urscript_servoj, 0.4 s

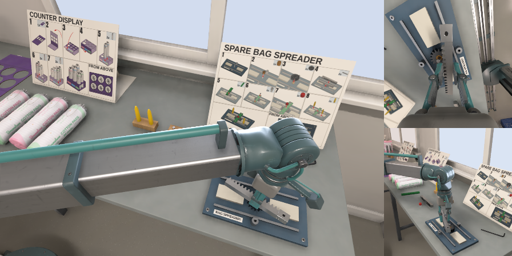R joints 64 92 232 226 0 -93 -134, 450 -825 89, 0 1 -100, -94 34 0, 21. Torso joints 591. Base. Camera 178 -721 617, 64 18 -75, 29 -96 2
servoj([1.1193, 1.6098, 0.232, 0.226, 0.0021, -1.6145, -2.3449])
rq_move(200)
set_torso([0.591])
set_base([0.000, 0.000, 0.0000])

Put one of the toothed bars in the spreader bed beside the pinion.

servoj([1.1497, 1.5799, 0.252, 0.247, -0.0048, -1.5786, -2.7118])
rq_move(228)
set_base([0.000, 0.000, 0.0001])
